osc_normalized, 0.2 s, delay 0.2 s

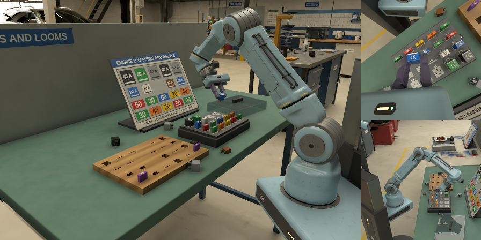R 238 -388 152, -21 69 -70, 96 30 0, 22. Base. Camera 576 676 429, -16 -93 -33, -99 17 0

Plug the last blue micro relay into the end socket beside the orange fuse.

[-0.081, -0.141, -0.186, 0.116, 0.077, 0.229, 0.66, 0.000, 0.000, 0.000]
